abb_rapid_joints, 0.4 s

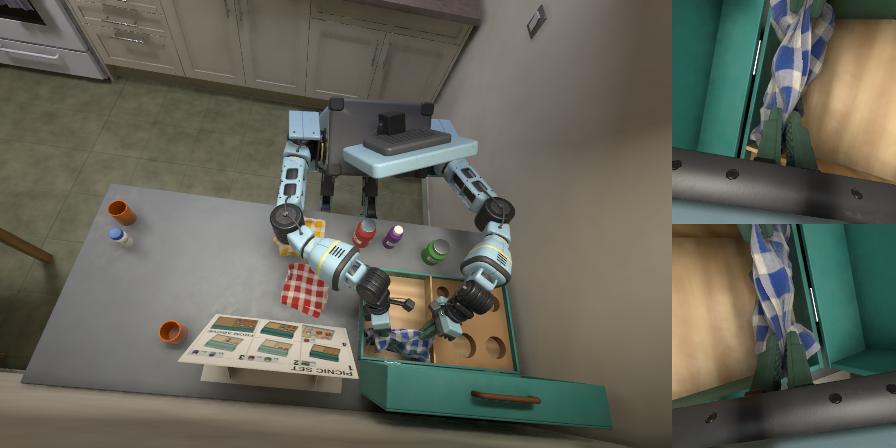R joints 135 13 -80 64 -98 71 -35, 724 -11 128, 45 32 -83, 89 -13 43, 8. L joints 142 23 -95 59 -69 65 -69, 739 106 128, 34 -44 -83, -89 13 -43, 7. Torso joints 227. Base. Camera 837 -299 1111, -42 15 -90, 6 99 13
T_ROB_R: MoveAbsJ [135.0,12.7,-80.1,64.1,-98.0,71.1,-34.6], vmax, fine, tool0;
T_ROB_R: g_MoveTo 7.7;
T_ROB_L: MoveAbsJ [141.7,22.7,-95.1,58.8,-69.1,64.7,-69.1], vmax, fine, tool0;
T_ROB_L: g_MoveTo 6.8;
Set_torso [226.8];
Set_base [0.0,0.0,0.0];

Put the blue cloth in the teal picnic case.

T_ROB_R: MoveAbsJ [132.5,15.1,-80.8,70.8,-97.8,71.8,-29.3], vmax, fine, tool0;
T_ROB_R: g_MoveTo 5.2;
T_ROB_L: MoveAbsJ [141.5,26.4,-98.2,66.6,-67.8,63.7,-65.2], vmax, fine, tool0;
T_ROB_L: g_MoveTo 4.9;
Set_base [0.0,-0.2,0.0];
